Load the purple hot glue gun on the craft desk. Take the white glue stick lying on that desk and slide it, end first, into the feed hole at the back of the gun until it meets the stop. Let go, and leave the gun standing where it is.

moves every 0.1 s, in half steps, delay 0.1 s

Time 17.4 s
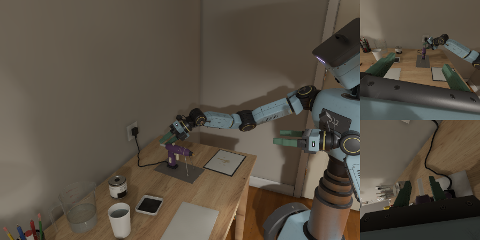C523 R474649529419555480536575556042e585640570 L581605451414514549551518584110e657660397

R545440534
R554434523
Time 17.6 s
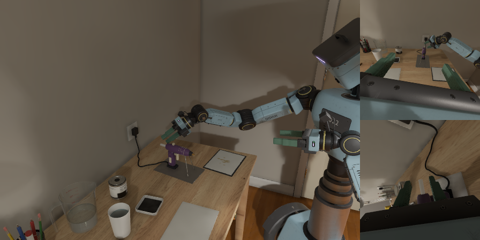C523 R478643533419555480536575556042e586640576 L581605451414514549551518584110e657660397

R561440504
R560448488
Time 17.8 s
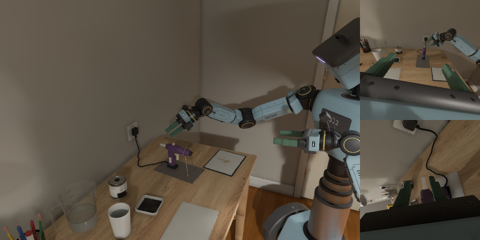C523 R484636535419554480536575556042e587640580 L581605451414514549551518584110e657660397

R553456480
R542466479
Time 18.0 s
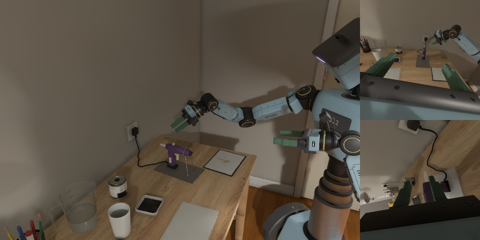C523 R491631533419554479536575556042e588640581 L581605451414514549551518584110e657660397

R534474481
R522484487
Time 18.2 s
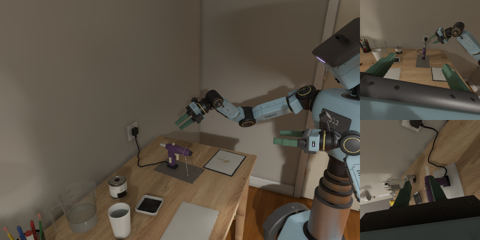C523 R495628531419555480536575556042e588640581 L581605451414514549551518584110e657660397

R510494494
hold
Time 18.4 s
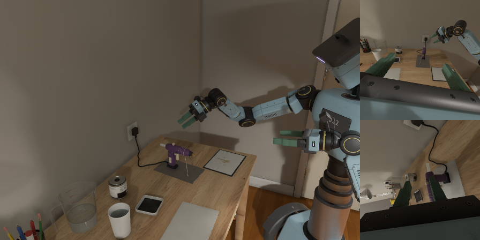C523 R497626530419555480536575556042e588640581 L581605451414514549551518584110e657660397

hold
hold
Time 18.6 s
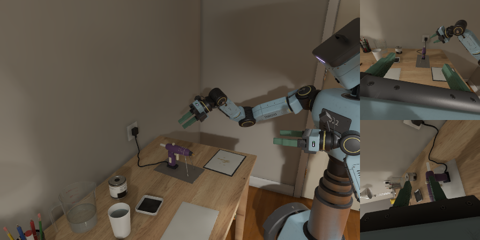C523 R497626530419555480536575556042e588640581 L581605451414514549551518584110e657660397

hold
hold
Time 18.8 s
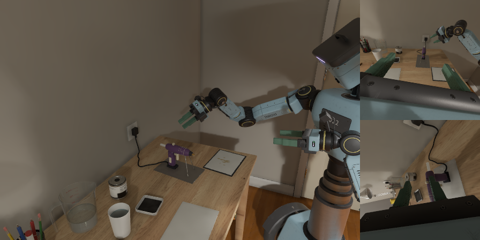C523 R497626530419555479536575556042e588640581 L581605451414514549551518584110e657660397

hold
hold
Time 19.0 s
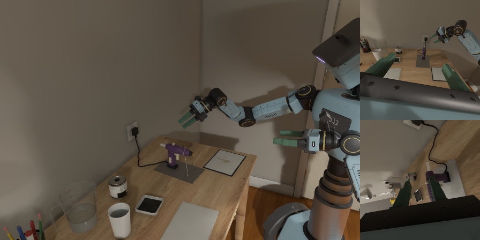C523 R497626530419555479536575556042e588640581 L581605451414514549551518584110e657660397

hold
hold
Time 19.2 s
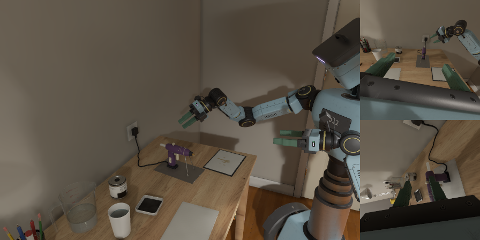C523 R497626530419555479536575556042e588640581 L581605451414514549551518584110e657660397

done
